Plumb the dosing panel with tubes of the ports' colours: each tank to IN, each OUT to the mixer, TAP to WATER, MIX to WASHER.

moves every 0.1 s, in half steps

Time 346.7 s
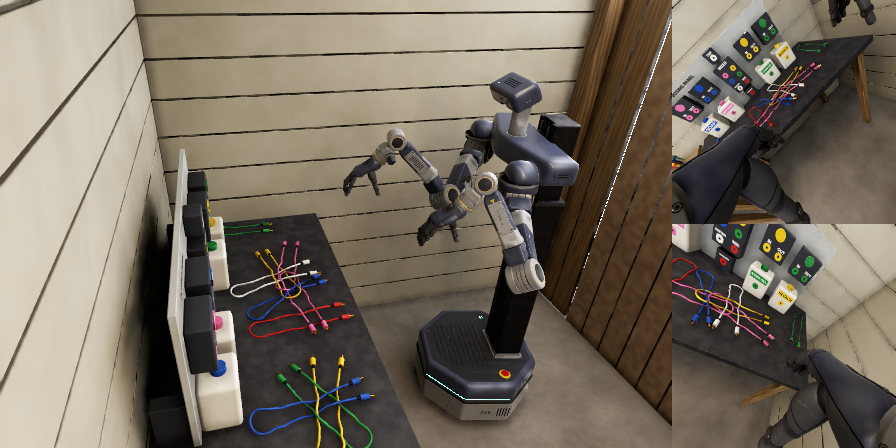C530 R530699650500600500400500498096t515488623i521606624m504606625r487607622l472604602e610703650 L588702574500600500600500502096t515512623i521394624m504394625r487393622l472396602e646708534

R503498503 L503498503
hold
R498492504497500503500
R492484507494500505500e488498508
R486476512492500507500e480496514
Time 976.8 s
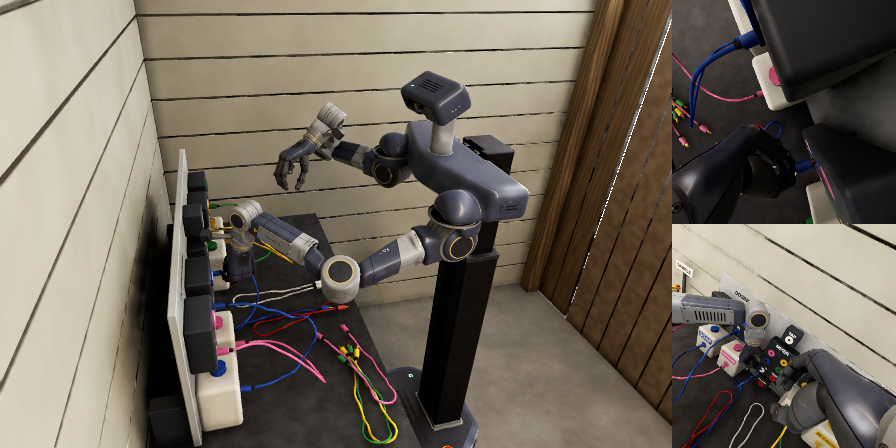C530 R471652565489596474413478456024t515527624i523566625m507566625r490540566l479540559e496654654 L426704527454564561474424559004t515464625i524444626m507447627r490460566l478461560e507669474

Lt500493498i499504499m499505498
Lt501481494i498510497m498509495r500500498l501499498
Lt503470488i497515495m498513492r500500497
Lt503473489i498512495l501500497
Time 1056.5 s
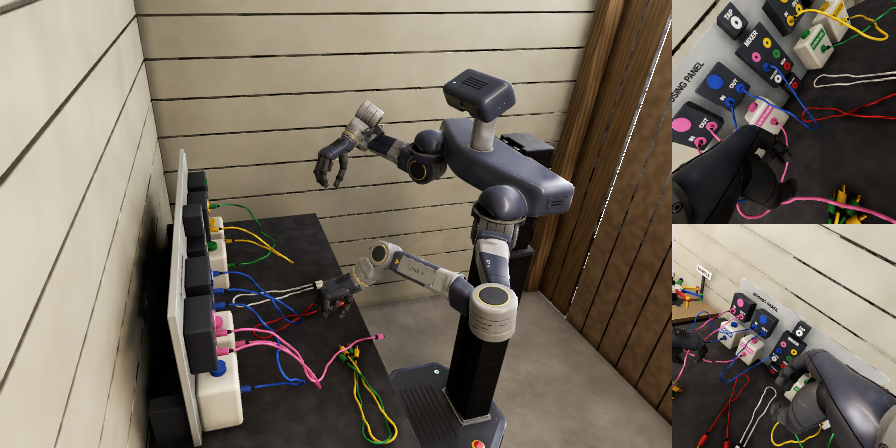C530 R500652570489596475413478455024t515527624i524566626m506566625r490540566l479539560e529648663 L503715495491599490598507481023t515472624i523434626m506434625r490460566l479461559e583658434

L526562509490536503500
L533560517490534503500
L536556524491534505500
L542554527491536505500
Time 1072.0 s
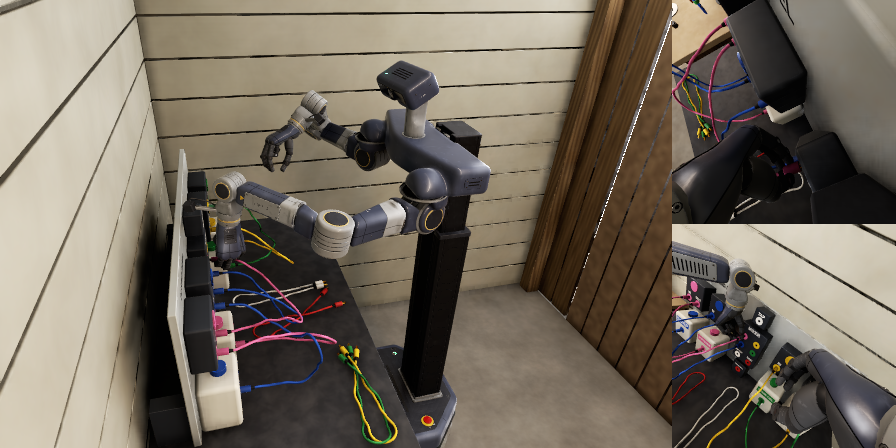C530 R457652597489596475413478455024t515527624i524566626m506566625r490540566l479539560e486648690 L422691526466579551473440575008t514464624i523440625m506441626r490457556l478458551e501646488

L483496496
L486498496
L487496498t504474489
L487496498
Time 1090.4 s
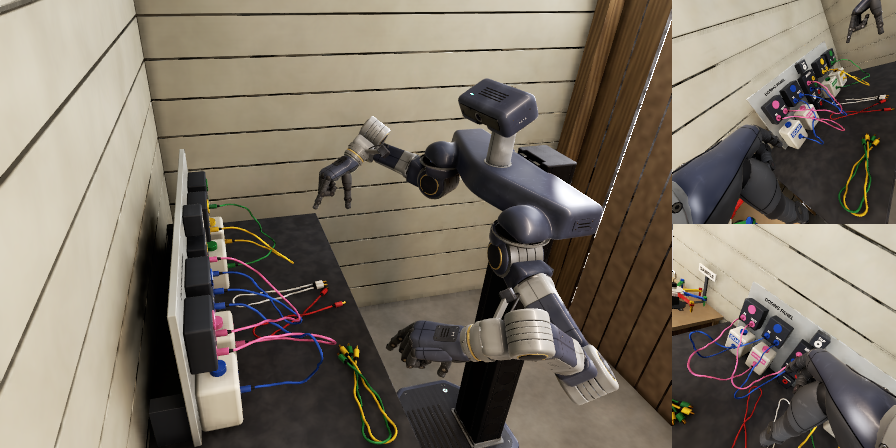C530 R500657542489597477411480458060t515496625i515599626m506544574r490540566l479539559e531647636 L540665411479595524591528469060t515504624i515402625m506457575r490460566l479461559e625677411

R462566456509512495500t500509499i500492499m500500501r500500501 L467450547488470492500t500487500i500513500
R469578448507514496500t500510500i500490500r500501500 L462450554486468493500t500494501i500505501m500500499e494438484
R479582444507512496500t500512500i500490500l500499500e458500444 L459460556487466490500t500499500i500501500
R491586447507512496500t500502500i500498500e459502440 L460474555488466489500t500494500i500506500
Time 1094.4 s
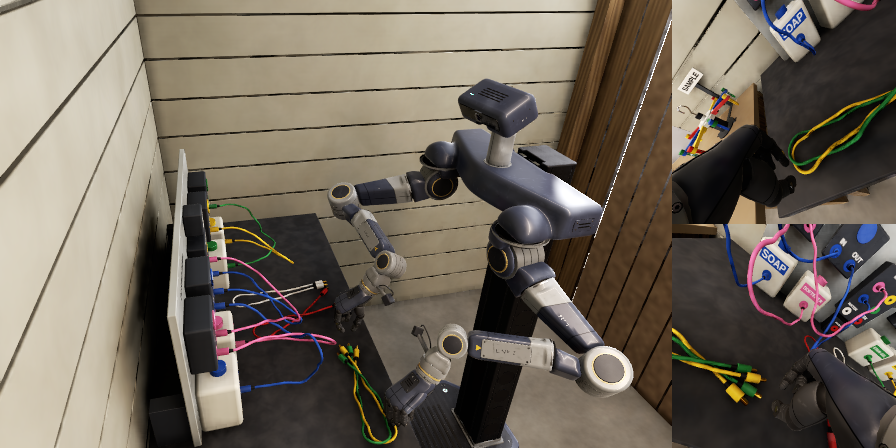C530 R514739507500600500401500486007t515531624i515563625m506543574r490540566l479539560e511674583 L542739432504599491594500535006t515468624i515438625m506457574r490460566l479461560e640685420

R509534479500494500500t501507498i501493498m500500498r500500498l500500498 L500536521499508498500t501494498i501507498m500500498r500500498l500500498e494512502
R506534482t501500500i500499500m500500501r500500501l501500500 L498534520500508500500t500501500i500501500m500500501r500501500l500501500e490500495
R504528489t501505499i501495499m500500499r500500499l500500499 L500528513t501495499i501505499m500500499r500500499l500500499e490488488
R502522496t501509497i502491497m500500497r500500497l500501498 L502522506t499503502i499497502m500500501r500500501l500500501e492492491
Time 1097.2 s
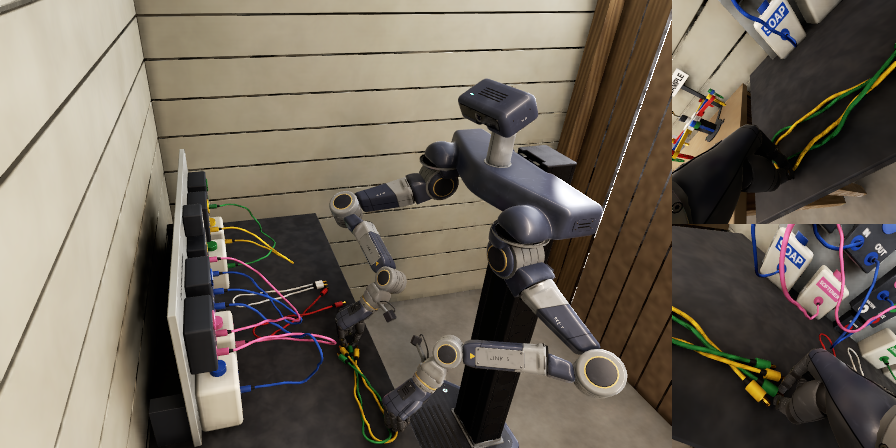C530 R515749504500600500401500483000t515539624i516555626m507544564r490541557l478541552e513679579 L542749435503599490595500531000t516458625i517447626m506456567r490460559l479460554e638685419

Rm500501498r499501499l500501499 Lm500500497r500499497l500499498
Rt502519493i504481492 Lm500500497l500499498
R501498504t502522491i504478490r499501499
R501496507r500502499 Lm500499498r499499499l500499499
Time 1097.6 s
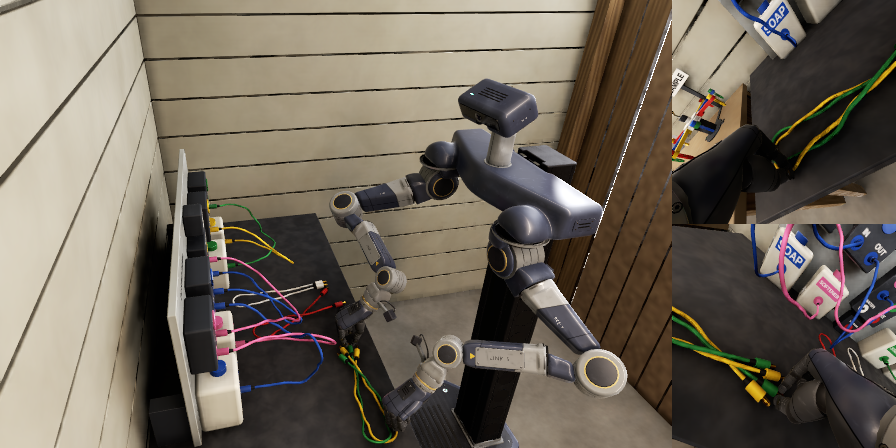C530 R515749504500600500401500483000t515539624i516555626m507545563r490542556l478542551e513679579 L542749435503599490595500531000t516458625i517447626m506456564r490459557l479459552e638685419

R499494514 Ll500499499
R497494518t503522491 Lm500499499r499499499
R497492521 Lr500498499
R495490525e497490524
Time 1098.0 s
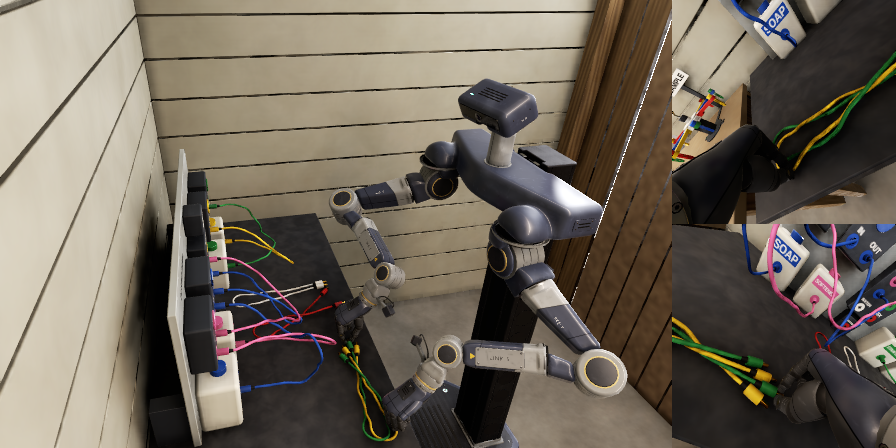C530 R514748508500600500401500483000t515539624i517555626m507545563r490543556l478542551e512678582 L542749435503599490595500531000t516458625i517447626m506455563r490458556l478458551e638685419

R496490530e495486528
R495488531e496486532
R495488534e499488535
R493486538e500486540
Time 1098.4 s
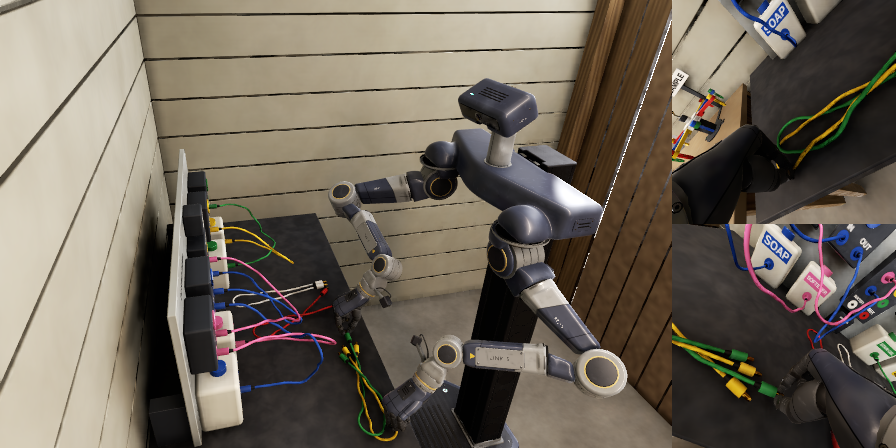C530 R513746514500600500401500483000t515539624i517555626m507545563r490543556l478542551e512675589 L542749435503599490595500531000t516458625i517447626m506455563r490457556l478458551e638685419

R493480541497500500500e501482547
R493474541e500476550
R491466539496500498500
R490458538496500498500
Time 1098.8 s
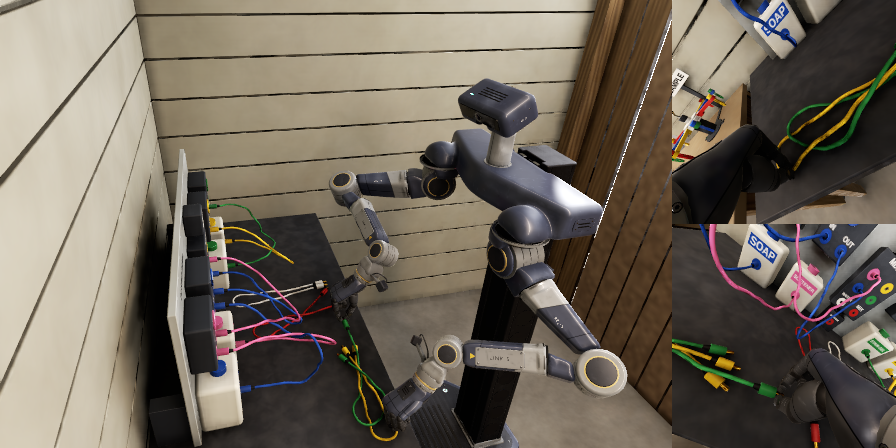C530 R511739523501600498401500483000t514539624i517555626m507545563r490543556l478542551e512671600 L542749435503599490595500531000t516458625i517447626m506455563r490457556l478458551e638685419

R489454536494500500500
R490452535493500498500
R492450536493500498500e517466559
R490450538493500498500t505521491i503477489e519458560
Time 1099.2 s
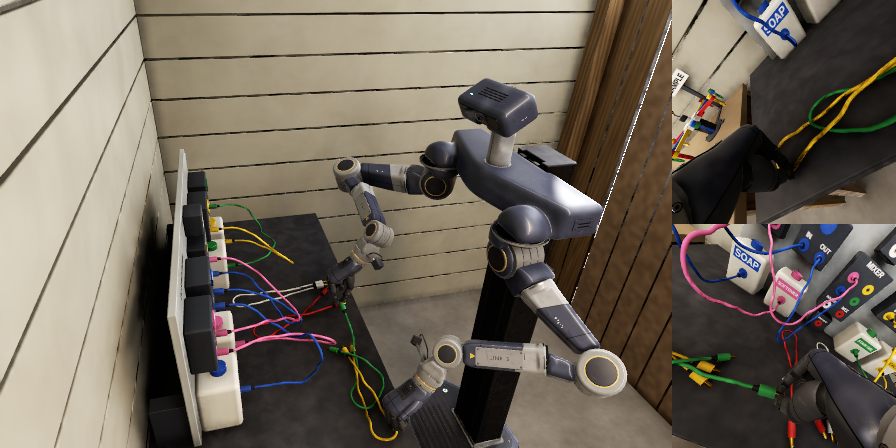C530 R508729530502600493402500483000t514539624i517555626m507545563r490543556l478542551e515664613 L542749435503599490595500531000t516458625i517447626m506455563r490457556l478458551e638685419

R490452538493500498500
R489450536493500498500
R489450536493500498500
R490450538493500498500e538466560
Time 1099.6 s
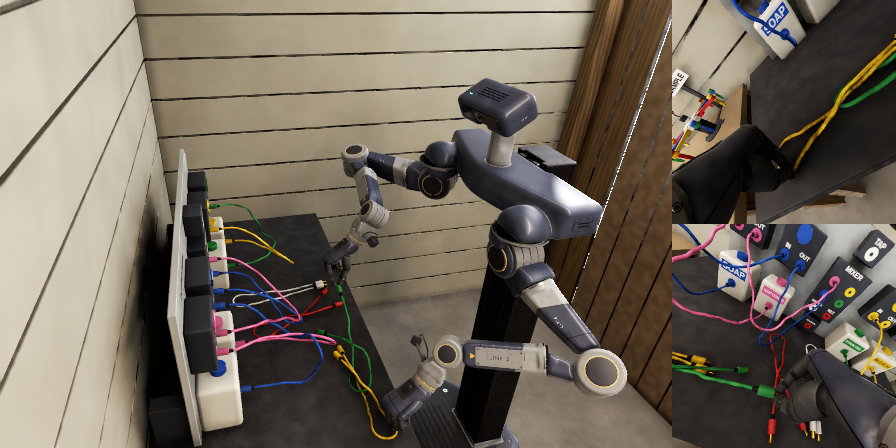C530 R506719537503599488401501483000t515539624i517555626m507545563r490543556l478542551e522657626 L542749435503599490595500531000t516458625i517447626m506455563r490457556l478458551e638685419

R492450536490500498500e542466556
R490450535492500499500
R490448535493500498500
R492448533493500498500
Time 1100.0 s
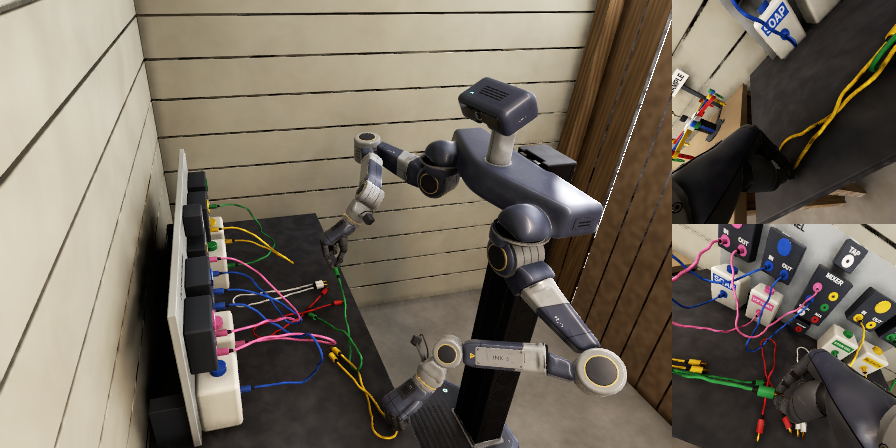C530 R503707546505598482401501483000t515540624i517555626m507545563r490543556l478542551e532650637 L542749435503599490595500531000t516458625i517447626m506455563r490457556l478458551e638685420

R492450531493500498500
R492454528493500498500
R494464521493500498500e535482523
R496476514
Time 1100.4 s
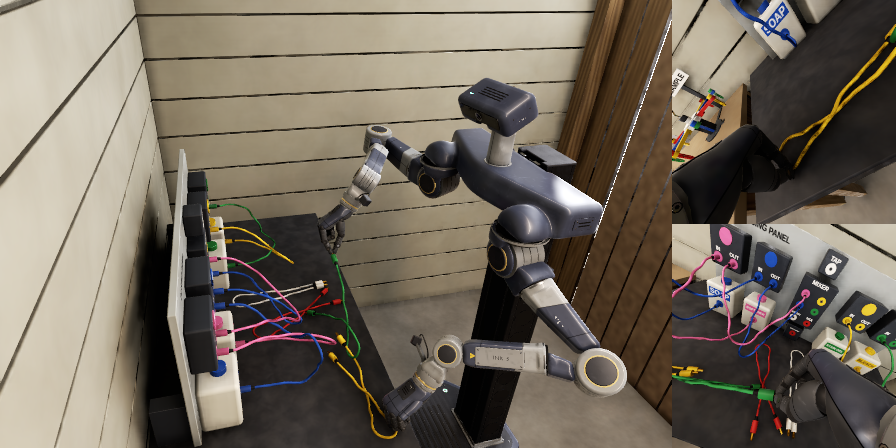C530 R502698551506597477402502483000t516543623i518551624m507545563r490543556l478542551e541646644 L542749435503599490595500531000t516458625i517447626m506455563r490457556l478458551e638685419

R498486507t501514495i501486494
Rt502514495i502486494 L501502502500502500500
Rt500498501i499502501m500499509r500497507l501498506
Rt501501500i499499500m500499511r500497510l501497509 L503502503500500500500
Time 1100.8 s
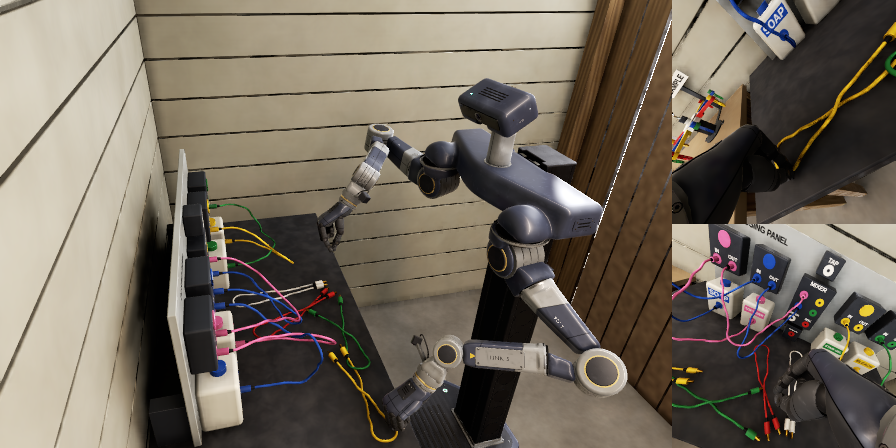C530 R501697551506597477402502483000t515542624i520552625m507544567r490541559l479541554e542645645 L542749435503599490595500531000t516458625i517448626m506455563r490457556l478458551e638685419

Rt501510497i497490496m500499507r500498507l501498506
R503500500t503520492i502480491m500500499r500501499l500500499
Rt503519492i503481491r500500497l501500497
R503500500t502509496i501491496m500500497r500500497l501501498
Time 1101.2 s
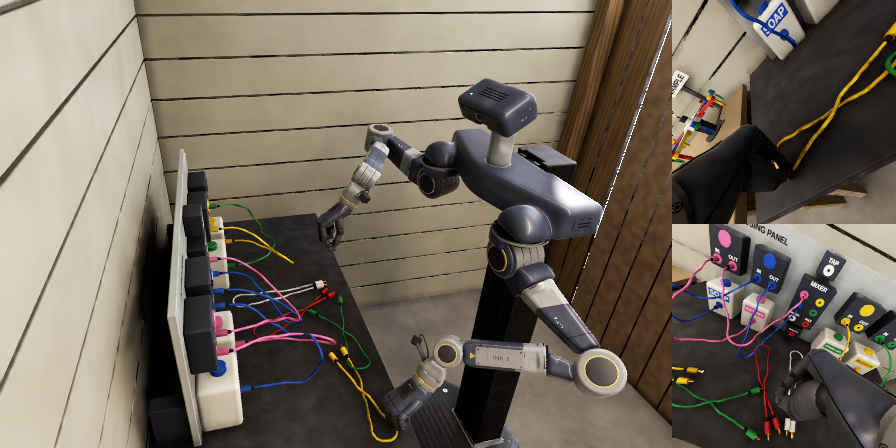C530 R501697551506597477402502483000t514543623i517551625m507543569r490541561l479539556e542645645 L542749435503599490595500531000t516458625i517448626m506455563r490457556l478458551e638685419

Rt502501499i500499499m500500497r500500497l501501498
Rt501500499m500500497l500500498
R503500500i500499500m500501498r500501498l500501498
Rm500501500r500501500l500501500
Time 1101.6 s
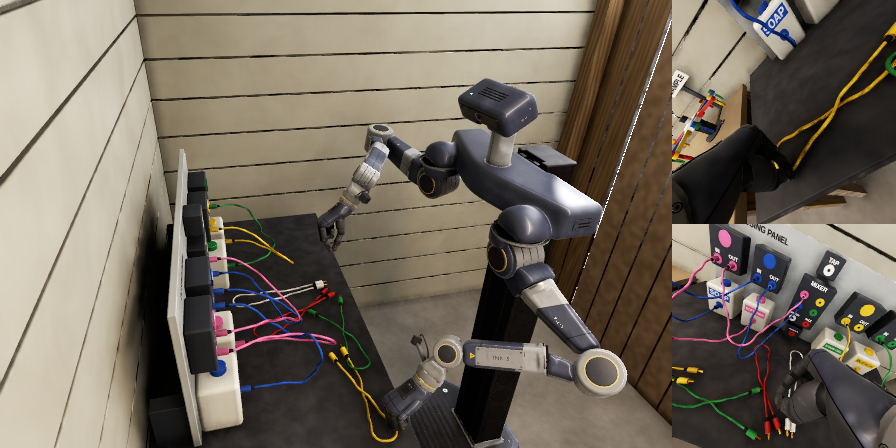C530 R502697551506597477402502483000t514541623i517553625m507544566r490541559l479541553e542645645 L542749435503599490595500531000t516458625i517448626m506455563r490457556l478458551e638685419

Rm500500501l500500501 L501500502
Rr500500501
Rt501502500m500500501
R501498502i500498499r500500501
Rm500500501
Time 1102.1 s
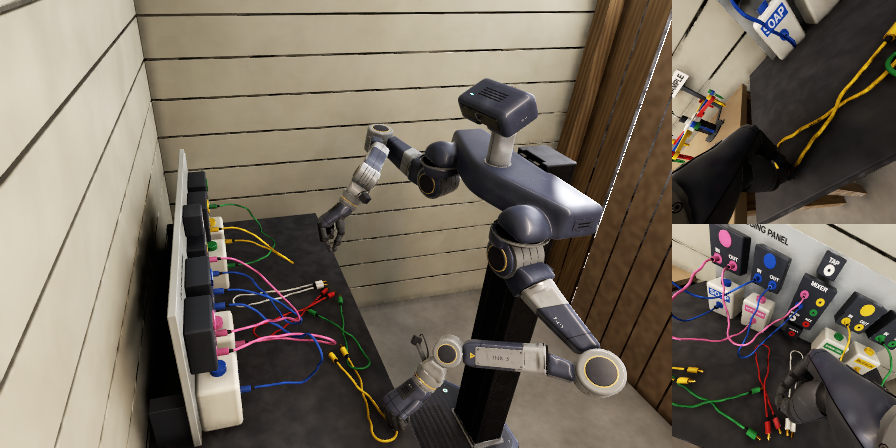C530 R502697551506597477402502483000t514541624i517553625m507544567r490541560l479540554e542645645 L542749435503599490595500531000t516458625i517448626m506455563r490457556l478458551e638685419

R500498500
R492500494501498502500t501501500i500499500m500500502r500500501l500500501
R483504486503496500500t501497500i500503500m500500504r500499503l501499502
R470512468506494500500t501495501i500506501m500500506r500498504l501498503
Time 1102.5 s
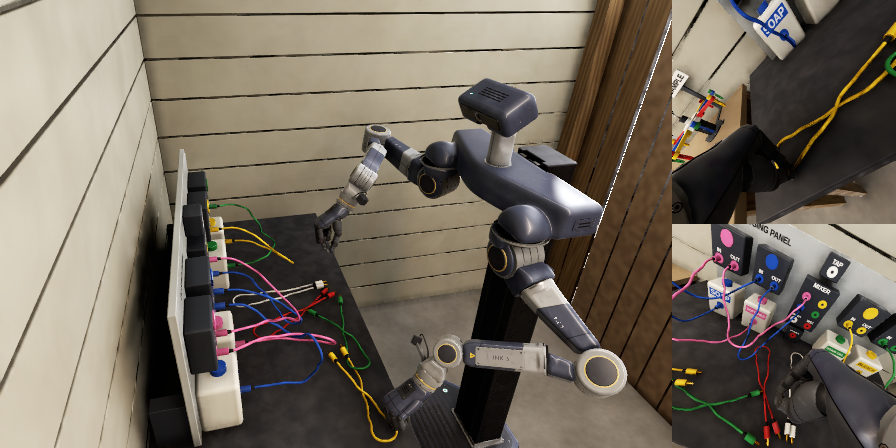C530 R499697549506597478402502481000t514540624i517553625m507544570r490541561l479540555e539645643 L542749435503599490595500531000t516458625i517448626m506455563r490457556l478458551e638685419

R463518447507490502500t501495500l501498503
R469526429508488503500t500495500i499505500r500500502l500500502e427502431 L502500499
R481536419510488505500t500497500r500500502l500500501e427504421
R498544418510488505500t500496501i499503500l500501501e434514420
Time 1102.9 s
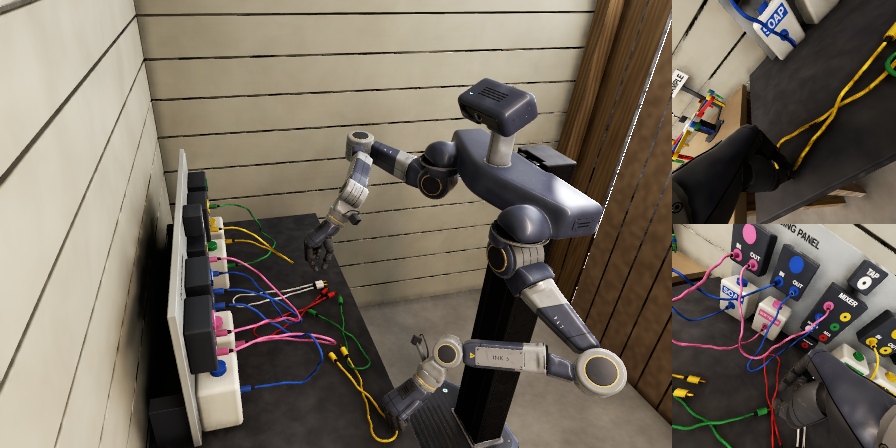C530 R492705533506599486404501472003t515534624i516560625m507544574r490540565l479538559e524646629 L542749435503599490595500531000t515458625i517448626m506455563r490457556l478458551e638685419

R510550420508488503500t500496500i499504500e444522419
R520554425507488505500e454526421
R529558433508488506500e461530418
R536562440508488506500e468532422
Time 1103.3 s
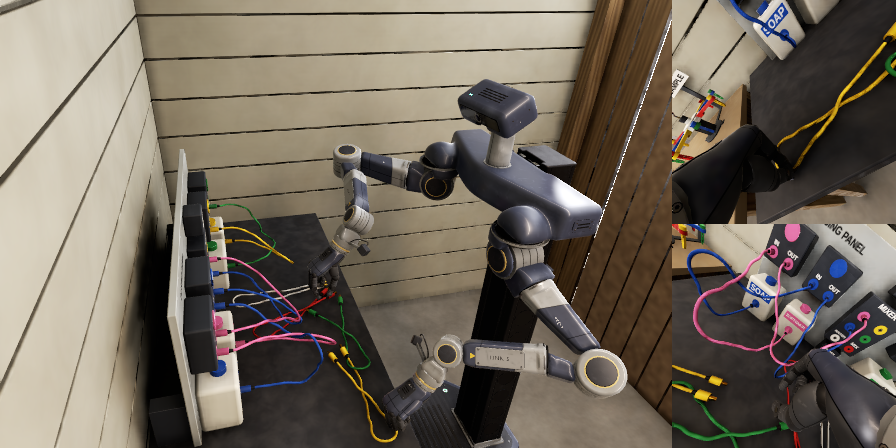C530 R497717517503600493407500463008t515531624i515563625m507544574r490540566l479539559e514651611 L542749435503599490595500531000t515458625i517449626m506455563r490457556l478458551e638685419

R540566448507488505500e476536429 Le498500501
R540564458507488505500e485540439 L501500502
R537560466507490505500e490538445
R528552474505492503500e494528456
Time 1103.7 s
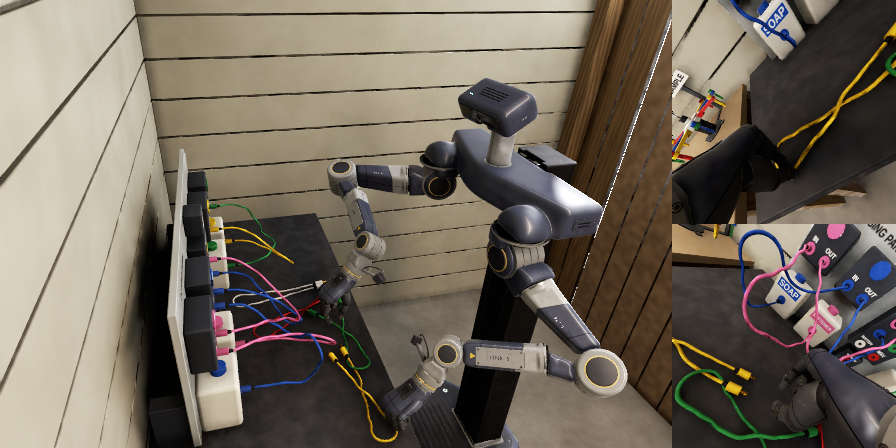C530 R504730509501600498410500456008t515531624i515563625m507544574r490540566l479539559e510659596 L542749435503599490595500531000t515458625i517449626m506455563r490457556l478458551e638685419

R517542480504494502500
R510530487
R505518493
R502506499
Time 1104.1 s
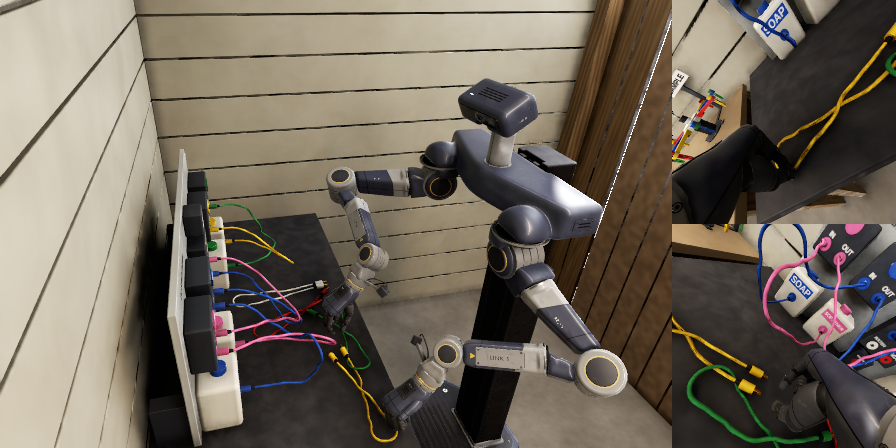C530 R506737505500600500411500454008t515531624i515563625m507544574r490540566l479539559e509664591 L542749435503599490595500531000t515458625i517449626m506455563r490457556l478458551e638685419

hold
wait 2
R501500502
R504502499t501499500i500502500
R508504493500498500500
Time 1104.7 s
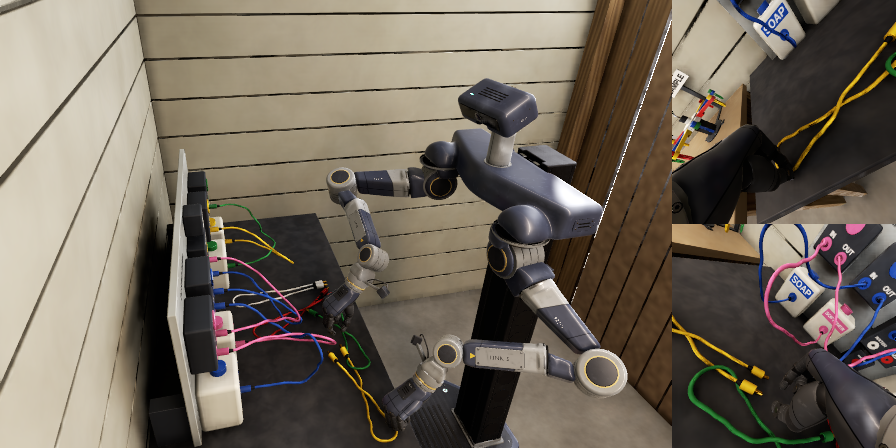C530 R507738505500600500411500454009t515530624i515564625m507544574r490540566l479539559e509664590 L542749435503599490595500531000t515458625i517449626m506455563r490457556l478458551e638685419

R510508487t500498500i500502500
R513516478
R516520473t500498500i500502500e502516462
R518520472e502514462
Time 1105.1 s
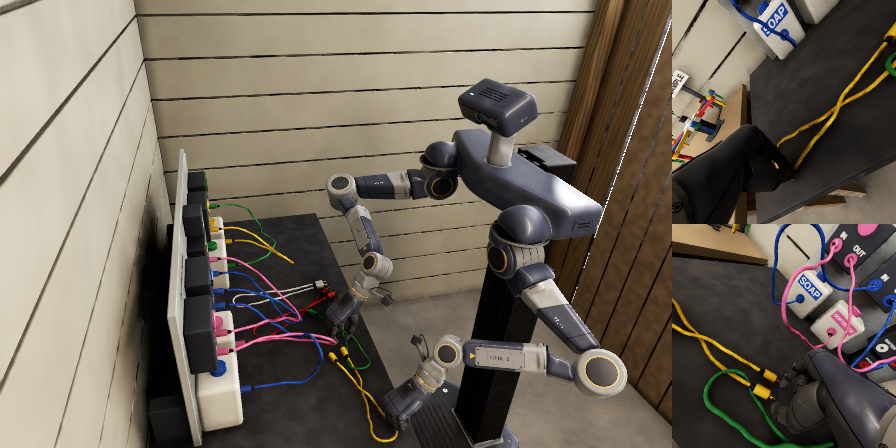C530 R509741500500600500412500453011t515528624i515565625m507544574r490540566l479539559e509667585 L542749435503599490595500531000t515458625i517449626m506455563r490457556l478458551e638685419

R515518477e502514472
R508518488e503512482
R505518496500498500500
R503516500
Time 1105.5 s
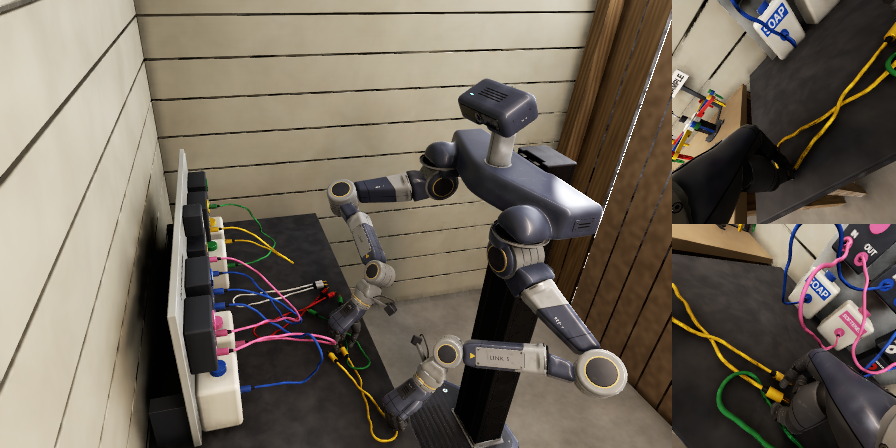C530 R511746496500600500412500452013t515528624i515566625m507544574r490540566l479539559e510669580 L542749435503599490595500531000t515458625i517449626m506455563r490457556l478458551e638685419

R501514502
R500510503
R501506502
hold
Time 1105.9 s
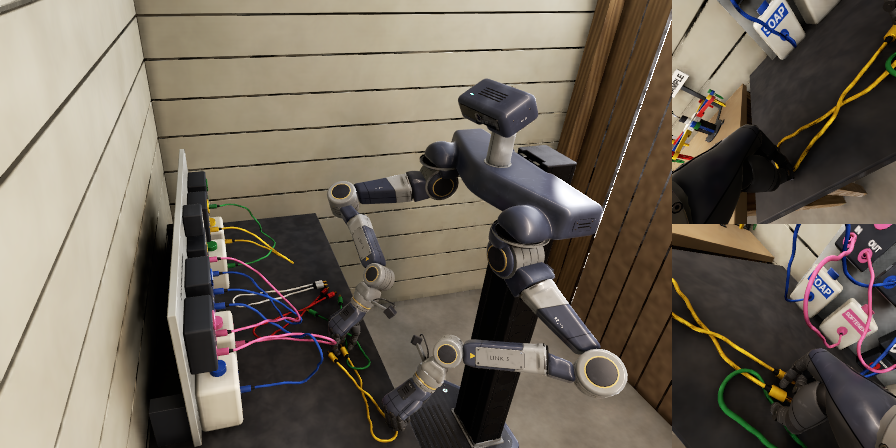C530 R511748496500600500412500452013t515528624i515566625m507544574r490540566l479539559e510671580 L542749435503599490595500531000t515458625i517449626m506455563r490457556l478458551e638685419

hold
Rt500502500i500497500
Rt500504500i500496500
Ri500495500
Rt500503500i500495500
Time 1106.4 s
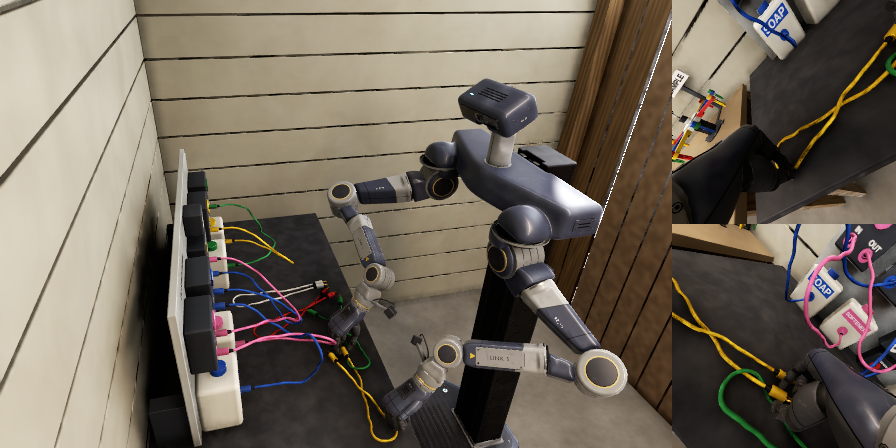C530 R511748496500600500412500452007t515531624i515562625m507544574r490540566l479539559e510671580 L542749435503599490595500531000t515458625i517449626m506455563r490457556l478458551e638685419

Rt500503500i500495500
Ri501495500
Rt500501500i500498499
Rt500506498i501493497m500500499r500501499l500500499
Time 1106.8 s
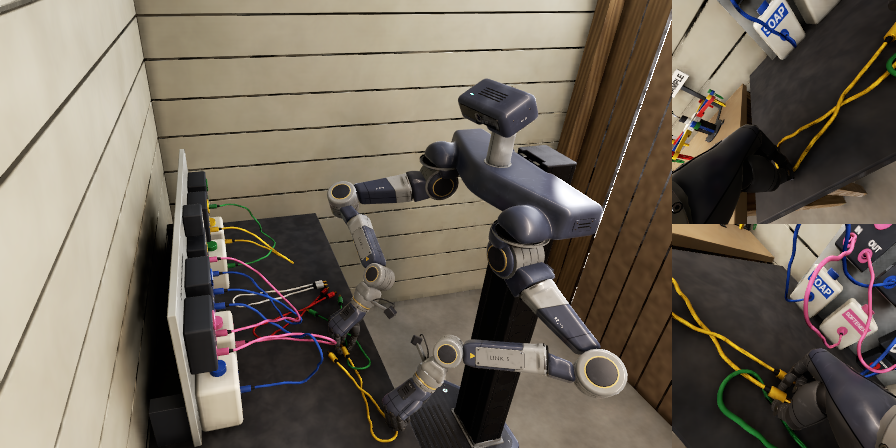C530 R511748496500600500412500452006t515531624i516560626m507544574r490540566l479539559e510671580 L542749435503599490595500531000t515458625i517449626m506455563r490457556l478458551e638685419

Rt501511496i502488495m500500497r500500497l500500497
Rt501514496i502487496
Rm500500497r500500497
R503496503i502488496m500500497r500500497l501501498
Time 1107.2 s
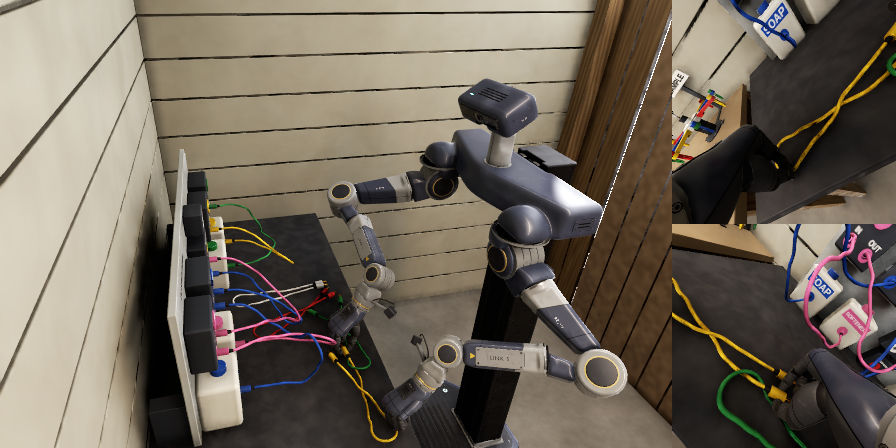C530 R511748496500600500412500452004t515533624i516559625m507544571r491540562l479539556e510671580 L542749435503599490595500531000t515458625i517449626m506455563r490457556l478458551e638685419

R504492505t501512496m500500497l501501498
R510490505498506501500i502487495m500500497r500500497l501501498
R515490505498512501500m500500497r500500497l500500498
R521494506500518500500
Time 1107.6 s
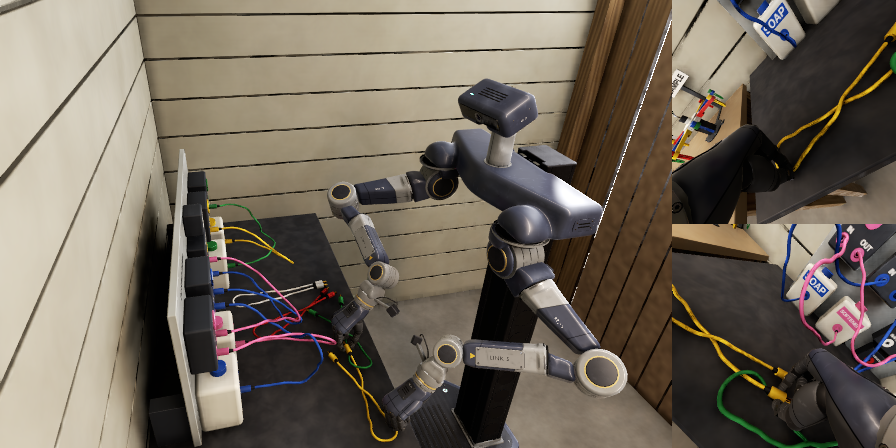C530 R513746497500600500409500458004t515532624i516558625m507544567r491540559l479540553e510671580 L542749435503599490595500531000t515458625i517449626m506455563r490457556l478458551e638685419

R526496506500522500500i502488496m500500497r499501498l500500498e505510475
R528500505500524500500
R525502508500524500500t502513496m500500497r499501498l500501499
R519506507500520500500
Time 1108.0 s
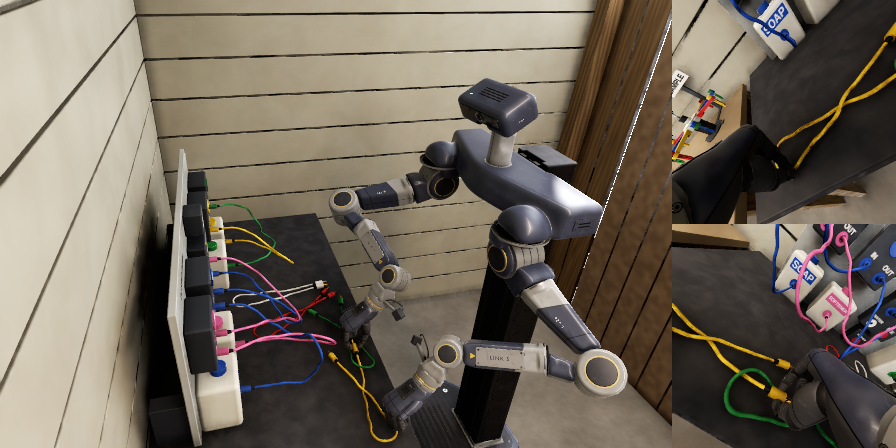C530 R518746498500600500404500473004t515533624i516558625m507544565r490541557l479540552e512675575 L542749435503599490595500531000t515458625i517449626m506455563r490457556l478458551e638685419

R515510505500516500500
R510510502500510500500m500501499r500502499l500501499
R507506502500506500500
hold
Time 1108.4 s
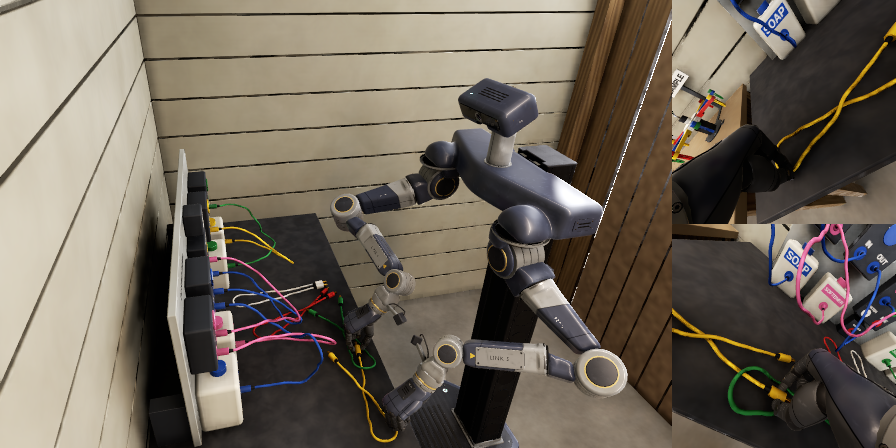C530 R521748499500600500402500481005t515533624i516558625m507545563r490542556l478542551e513678572 L542749435503599490595500531000t515458625i517449626m506455563r490457556l478458551e638685419

R503500503
hold
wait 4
R500498503
hold
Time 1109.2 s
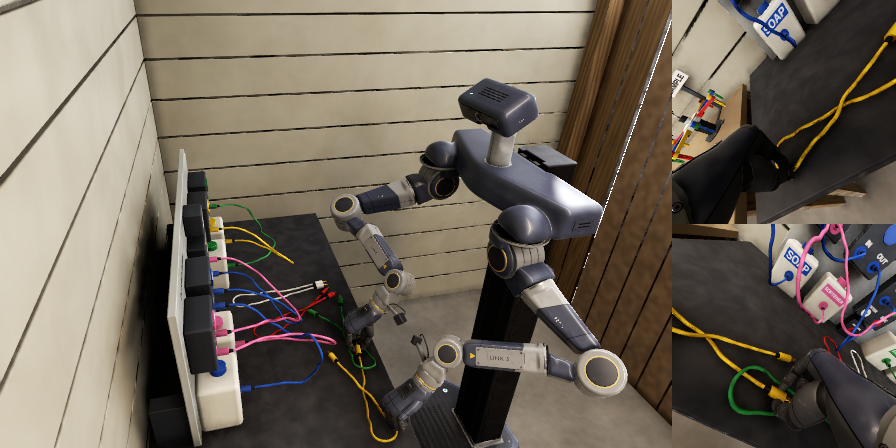C530 R521748499500600500402500481005t516533624i516558625m507545563r490542556l478542551e513678572 L542749435503599490595500531000t515458625i517449626m506455563r490457556l478458551e638685419

hold
hold
R500500503 Lt501481493i502518492
R500502503t501510497i502491497 Lt501489496i501511496m500501504r500500503l501501503
Rt500503499i500497499 Lt500503498i499497499m500501506r500504505
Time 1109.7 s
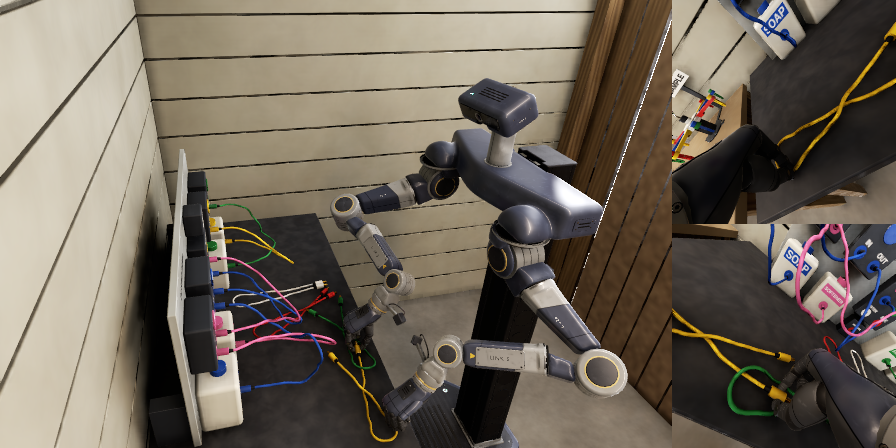C530 R520748499500600500402500481005t516532624i516558625m507545563r490542556l478542551e513678573 L542749435503599490595500531000t515458625i518449626m506456565r490457558l479459552e638685419

Rt500499500i500501500 Lt499503499i498497500m500502509r500503509l501502507
R501498502t500498500i499502500 Lt501512499i498488499m500501508
R503494503t500497500i500503500 L501498502t500511500i497487499m500500506
R503484503t500496500i499504500 L501492502t500507500m500500502l500500502
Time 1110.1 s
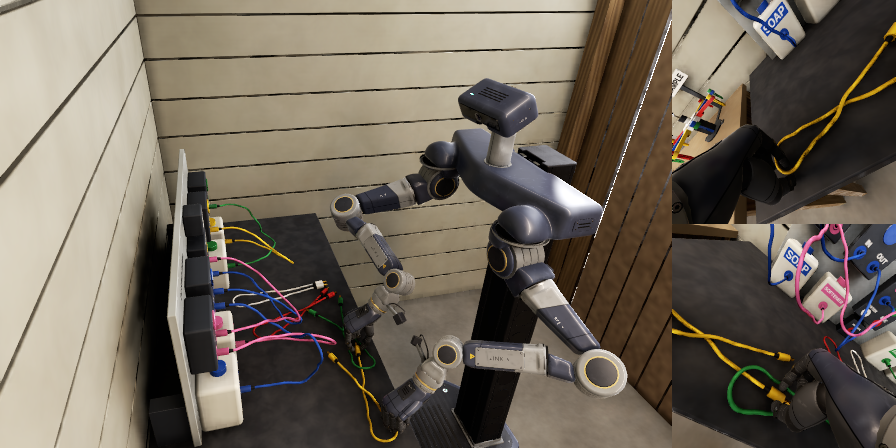C530 R520748499500600500402500481009t515530624i516561625m507545563r490542556l478542551e513678573 L542749435504599490595500531006t515468624i515438624m506457574r490460565l479461558e638685419

R501476504t500496500i500506500m500498503r500500503l500498504e494482500 L501484502i499497500m500499501r500500501
R500470506m500499504r500499504l500499503 L503476503i500501501
R498462510500498500500m499500506r500498507l501498506 L501470504
R492450525i500502500m499500504r500499504l501500503 L498456513
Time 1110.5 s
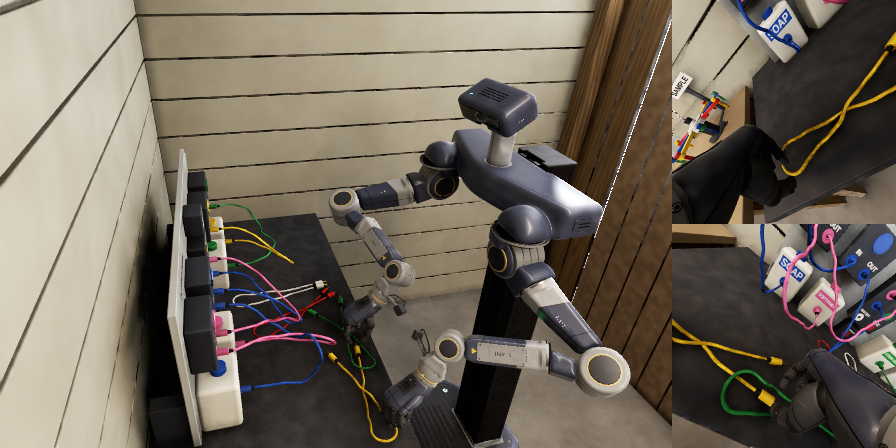C530 R520740500500600500402500480014t515527624i515567625m506544568r490541562l478540556e512674574 L542743435503599490595500531007t515469624i515437625m506456575r490460566l479461559e638683418

R488438542m500498505r500500504l500500503 L495444525
R486430551m500498504r500500502l500500502e487458553 L494432536
R483426554m500499504r500500502e490454559 L491426542
R483426554r500500502e495454562 L491424545e447484475
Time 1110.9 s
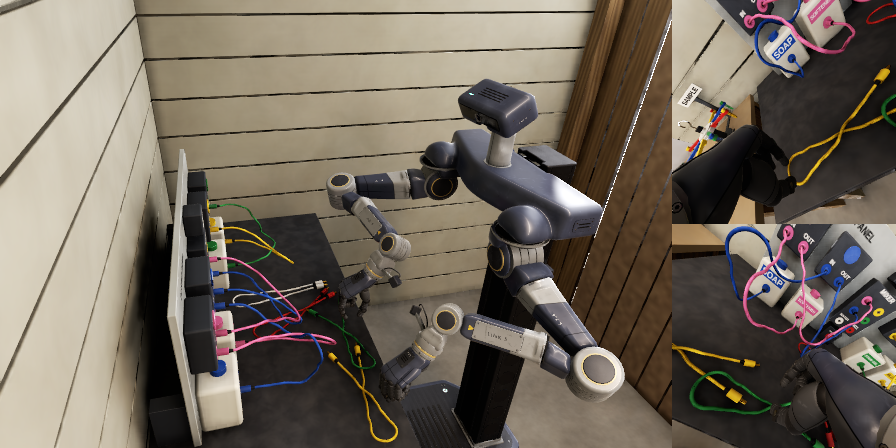C530 R516725511500600499402500481014t515526624i515568625m506542573r490541564l478540558e509666585 L540729443503599490595500531007t515469624i515437625m506456575r490460566l479461559e632681415

R483426554r500500502l501500501e499456564 L492426543e439482475
R483426554m500501501r500499501e505458564 L493438535e445486482
R483430554m500501501e509460563 L495456525e457490487
R487444543l500499501 L499478514
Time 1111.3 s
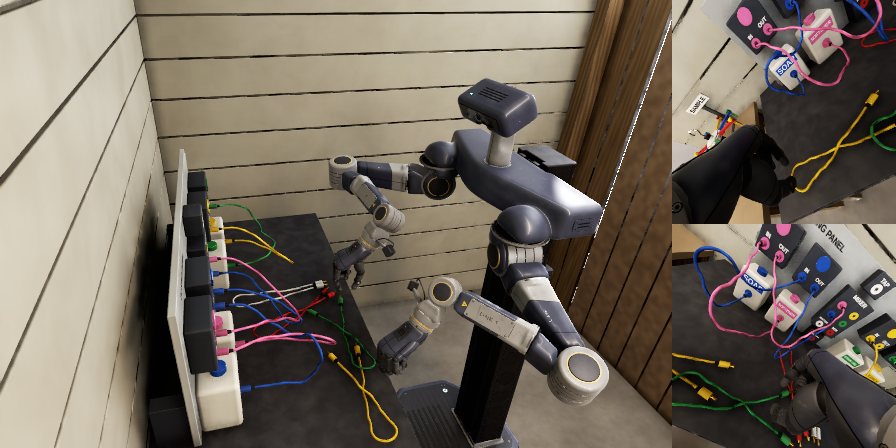C530 R513711521500600500402500481015t515526624i515568625m506543574r490540566l479540559e510656600 L538717449503599490595500531007t515469624i515437625m506456575r490460566l479461559e621677411

R493460529
R497478515 L501498502
hold
hold
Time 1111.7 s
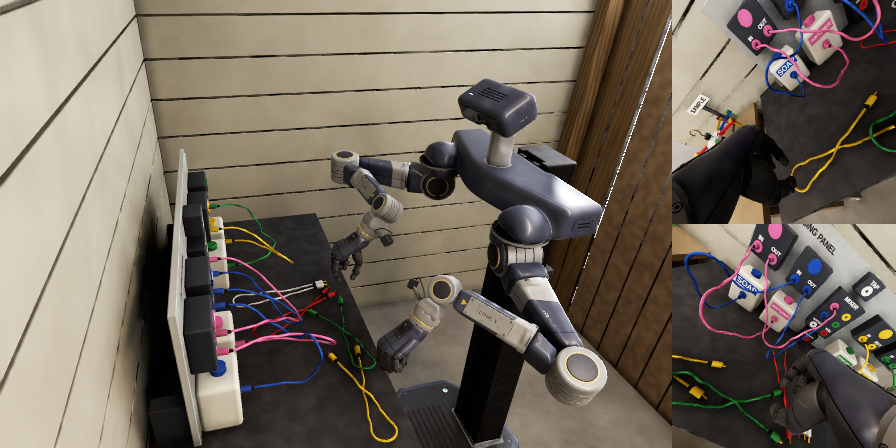C530 R511705525500600500402500481015t515526624i515568625m506543574r490540566l479539560e512654605 L538717450503599490595500531007t515469624i515437625m506456575r490460566l479461559e620677410

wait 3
Rt500499501i500501501
Rt500491502i499511502
Rt500478502i499524501
Rt500468499i500532498
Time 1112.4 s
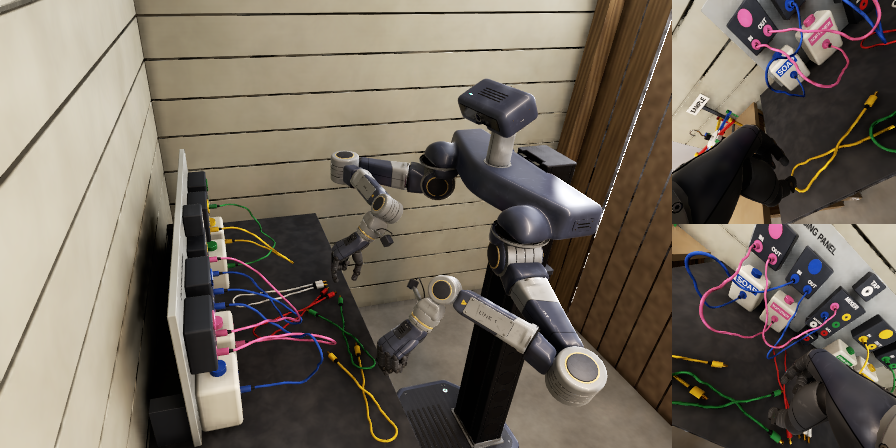C530 R511705525500600500402500481029t515517626i515579628m506543574r490540566l479539560e511654605 L538717450503599490595500531007t515469624i515437625m506456575r490460566l479461559e620677410

Rt500470497i501526496
hold
hold
Ri500504499
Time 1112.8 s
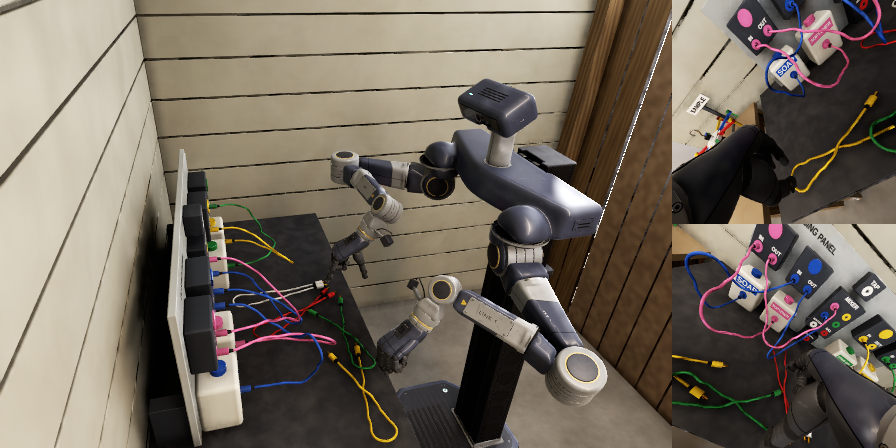C530 R511705525500600500402500481069t515488623i516601625m506543574r490540566l479539560e511654605 L538717450503599490595500531007t515469624i515437625m506456575r490460566l479461559e620677410

hold
hold
R498504501500496500500t500503501i499500500 L497486500
R494510500500488500500t500506501i499496501 L490470498t500501500i500499500
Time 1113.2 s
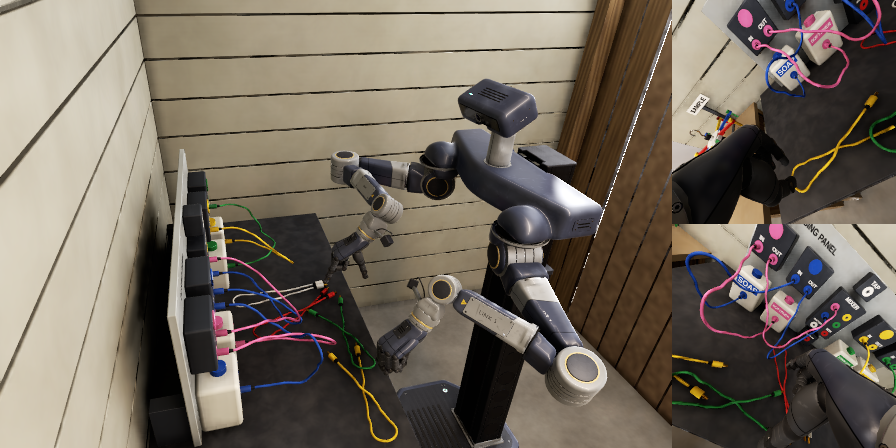C530 R511706525500600500402500479071t515488623i515604624m506543574r490540566l479539560e512654605 L538716450503599490595500531007t515469624i515437625m506456575r490460566l479461559e619677410

R490518498500480500500t500509502i500496501l500500499 L483448496
R488524495498472501500t500505501l500501500 L476426494e456458485
R487526490498466501500t500503501i500498501 L474412491e454446484
R488528489500464500500t500506501i500493502m500500499r500500499l501500499e511506528 L477406491t500501500e460444487
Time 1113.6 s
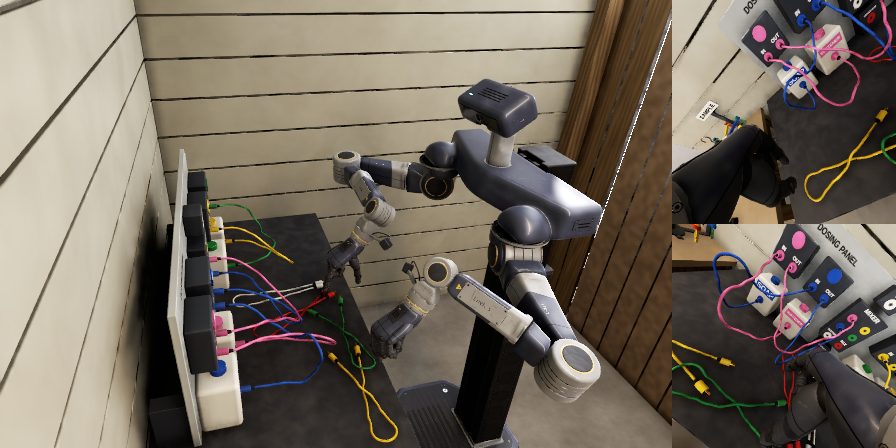C530 R508711523500600500408500460061t515495625i515600625m506543574r490540566l478539560e514657611 L533701448503599490595500531009t515470624i515436625m506456575r490460566l479461559e611669407

R488528486500464500500t500503500i500495500m500501500r500500501l501500500e510506521 L481402490e465442490
R490528482498464501500i500493499m500500501e508510519 L482402489501502502500t500501500i499499500
R490528479498464501500t500500499i500495499m500500501r500500501e506512510 L487402485500504503500
R492526478500464500500t500504499i500497498e503510503 L491402484501508504500i500498500
